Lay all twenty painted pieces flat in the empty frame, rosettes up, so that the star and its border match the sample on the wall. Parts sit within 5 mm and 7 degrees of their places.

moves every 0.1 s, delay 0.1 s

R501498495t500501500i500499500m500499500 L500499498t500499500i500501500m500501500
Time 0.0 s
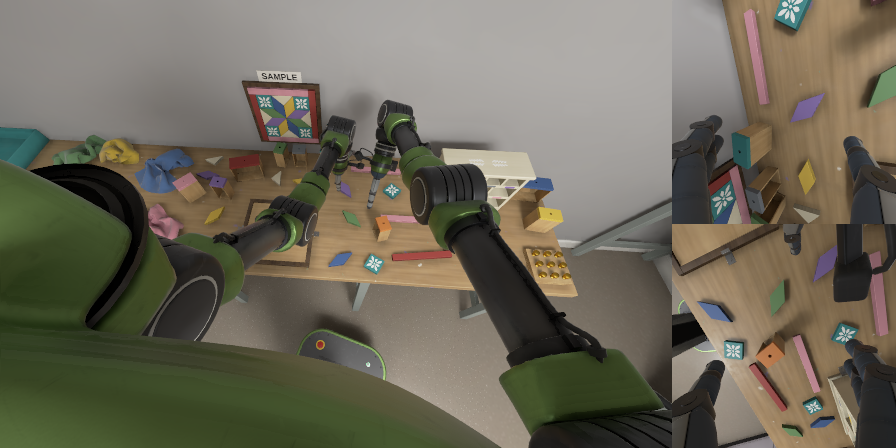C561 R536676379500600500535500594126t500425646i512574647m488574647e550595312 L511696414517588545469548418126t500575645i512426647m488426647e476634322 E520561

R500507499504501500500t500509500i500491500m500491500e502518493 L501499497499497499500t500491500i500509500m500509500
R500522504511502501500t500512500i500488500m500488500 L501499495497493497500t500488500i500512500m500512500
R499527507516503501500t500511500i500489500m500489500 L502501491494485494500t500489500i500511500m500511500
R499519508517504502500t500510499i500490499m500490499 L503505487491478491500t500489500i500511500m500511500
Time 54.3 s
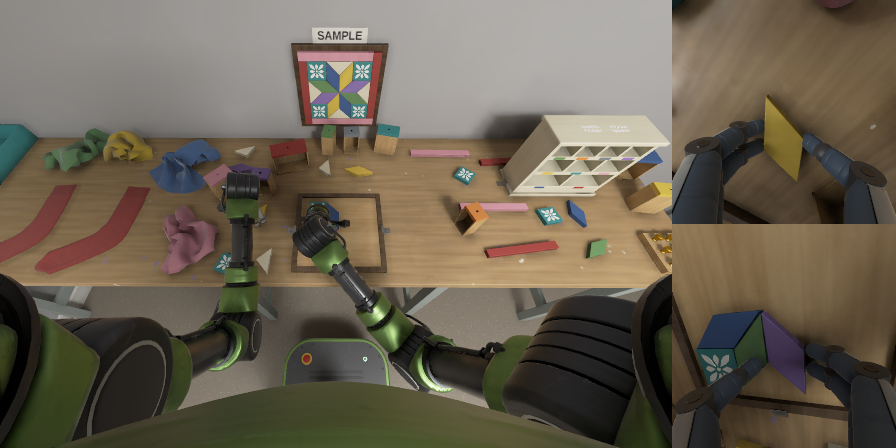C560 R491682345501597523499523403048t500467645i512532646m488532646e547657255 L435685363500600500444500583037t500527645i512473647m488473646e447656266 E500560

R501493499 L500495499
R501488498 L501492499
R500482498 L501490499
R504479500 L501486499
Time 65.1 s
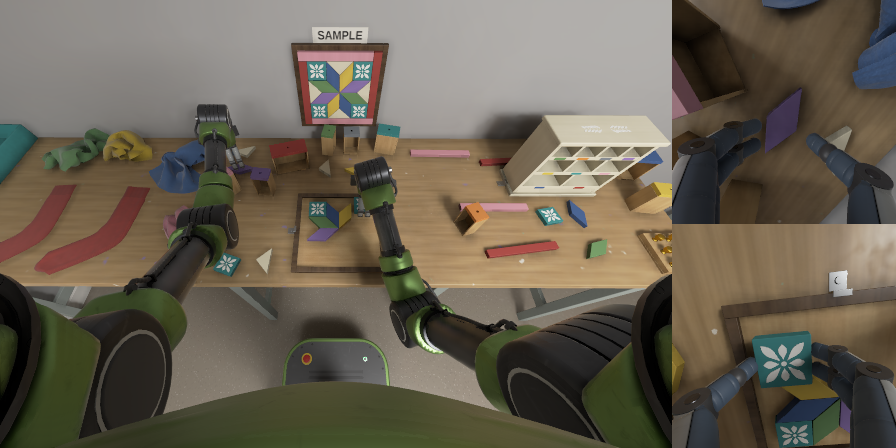C560 R525677368501600500498500400055t500464645i512535647m488536646e548653274 L413676417501600500462501592048t500533645i512468647m488468646e434625315 E500560

L501501499
hold
R501499499500499500500
hold
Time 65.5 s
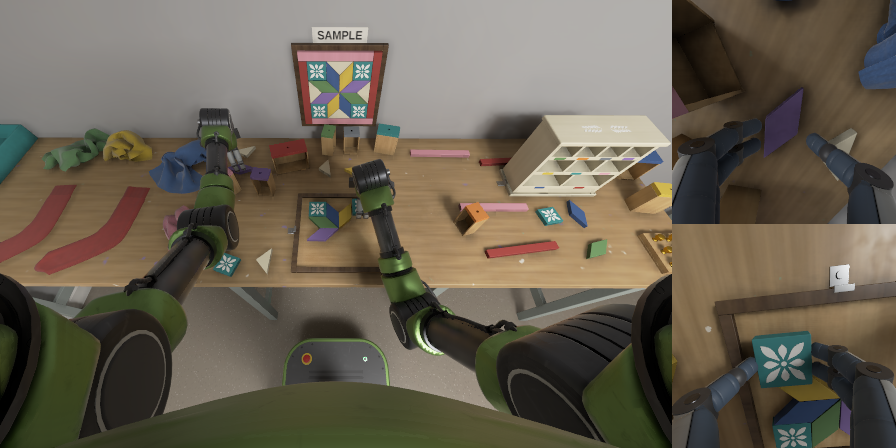C560 R523678368501600500498500400055t500464645i512535647m488536646e548653273 L413679417500600500462500592048t500533645i512468647m488468646e434625315 E500560

hold
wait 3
R501500500
R502500500 L502498499
hold
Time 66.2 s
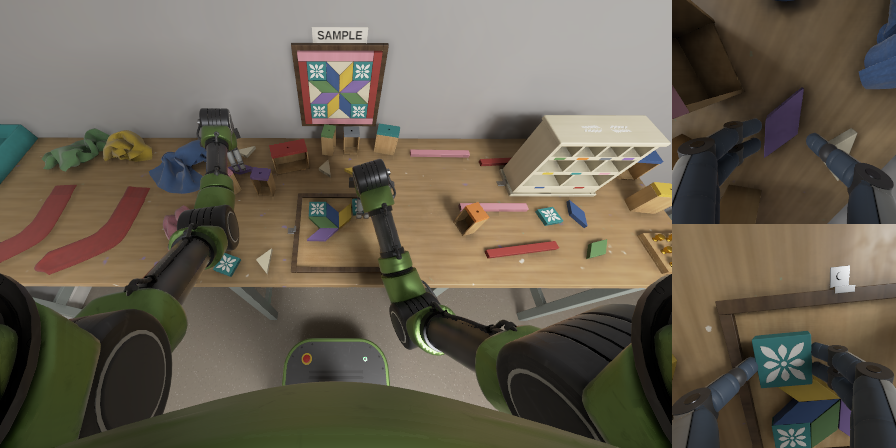C560 R523678368501600500499500400055t500464645i512535647m488536646e548653273 L413679417500600500462500592048t500533645i512468647m488468646e434625315 E500560

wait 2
L501499498
R500500498 L501501498
R500500498501501500500 L502503498
R499501498 L502505498
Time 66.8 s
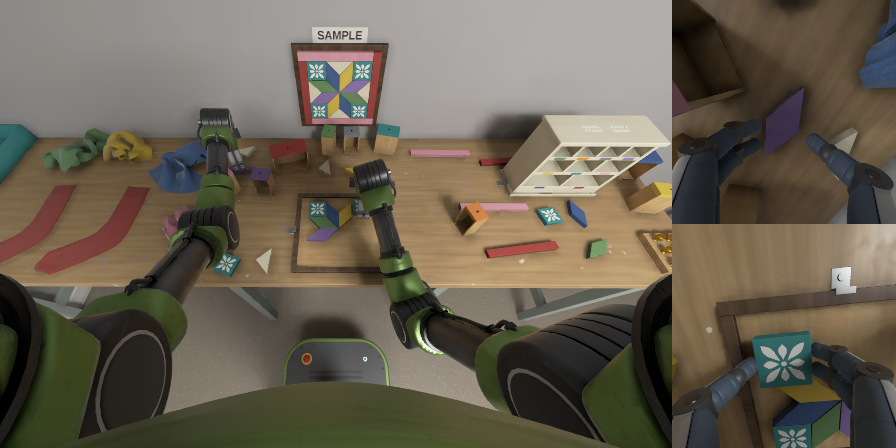C560 R524679368501600500499500400055t500464645i512535647m488536646e548653273 L413679417500600500462500592048t500533645i512468647m488468646e435625315 E500560

R500503498 L502506497
R500505498 L502506497
R501506498 L502506497
R500507499 L502507498
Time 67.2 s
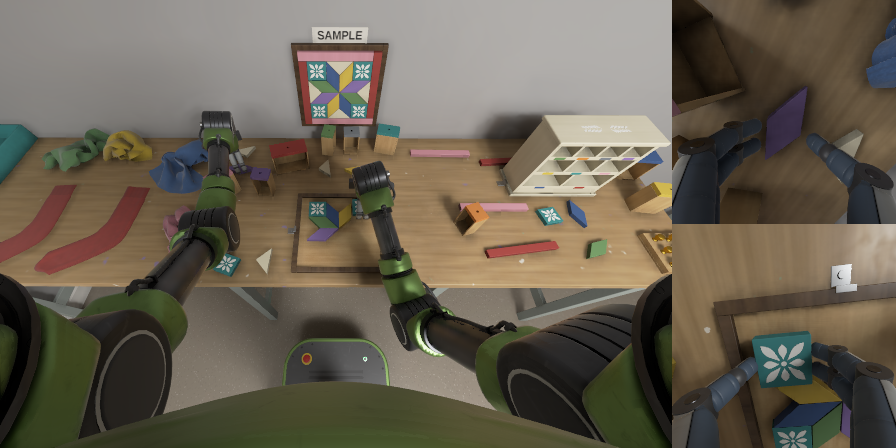C560 R524680368501600501498501400055t500464645i512535647m488536646e548654272 L414681417500600500462500592048t500533645i512468647m488468646e435626315 E500560

R501507499 L501507498
R500507499 L501507499
R501506499 L501506499
R501504499 L501504499
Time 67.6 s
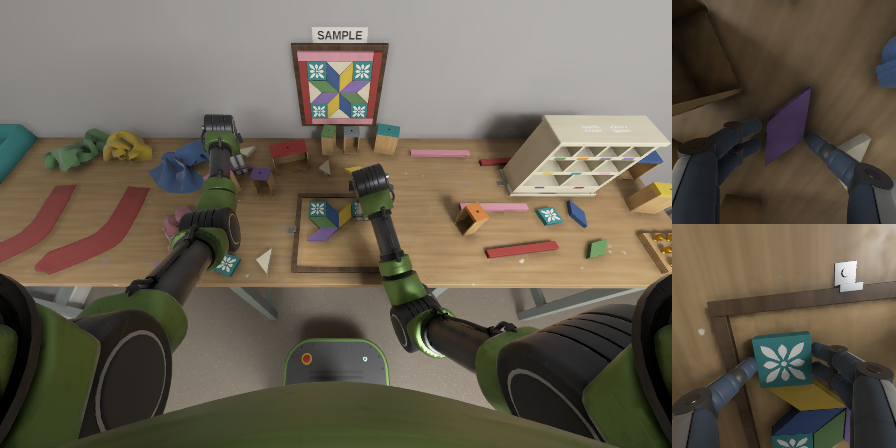C560 R523682368501600500498500400055t500464645i512535647m488536646e548654272 L414684416500600500462500592048t500533645i512468647m488468646e435626314 E500560

R501502499
L500500499
hold
hold
